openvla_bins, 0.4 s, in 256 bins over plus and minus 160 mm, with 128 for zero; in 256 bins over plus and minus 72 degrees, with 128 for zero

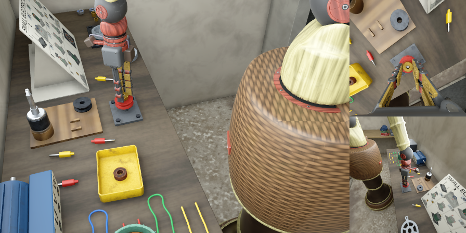R -162 -75 1008, 0 74 67, 24 -65 72, 29. Camera 699, -1 -74 -67

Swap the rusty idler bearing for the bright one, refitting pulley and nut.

128 128 128 128 124 124 86
